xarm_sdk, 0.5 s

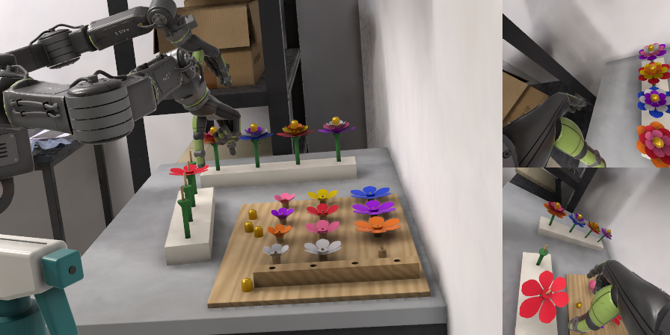R 414 -325 146, 2 0 -100, 97 26 1, 57, tips 15 -2 124, 15 96 125, 7 43 75, -10 40 66, -21 40 59. L 646 37 236, 0 0 -100, -100 0 0, 96, tips 15 12 123, 21 -106 124, 4 -106 125, -13 -107 122, -28 -104 102. Base. Camera -398 -1589 482, 56 79 -24, 80 -59 -10
right.set_servo_cartesian([414.2, -325.0, 145.9, 179.2, 0.3, 104.8])
right.set_gripper_position(502)
right.move_thumb(15.3, -2.2, 124.3)
right.move_index(15.0, 95.8, 125.4)
right.move_middle(6.5, 43.1, 74.5)
right.move_ring(-9.5, 40.0, 65.7)
right.move_little(-21.0, 39.6, 59.3)
left.set_servo_cartesian([645.9, 36.6, 235.7, 179.9, 0.1, -90.0])
left.set_gripper_position(850)
left.move_thumb(15.1, 12.0, 123.1)
left.move_index(21.1, -105.6, 124.2)
left.move_middle(4.0, -106.2, 125.3)
left.move_ring(-12.6, -106.9, 121.5)
left.move_little(-28.2, -104.4, 102.2)
base.move(0.0, 0.0, 0.0)

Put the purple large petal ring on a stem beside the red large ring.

right.set_servo_cartesian([479.7, -414.3, 120.8, 179.3, 0.2, 83.4])
right.set_gripper_position(505)
right.move_thumb(15.3, -2.0, 124.3)
right.move_index(15.0, 95.6, 125.4)
right.move_middle(6.6, 43.2, 73.7)
right.move_ring(-9.5, 40.0, 65.3)
right.move_little(-20.8, 39.6, 59.4)
left.set_servo_cartesian([646.2, 36.3, 235.4, 179.9, 0.1, -90.0])
base.move(0.0, -0.1, 0.0)
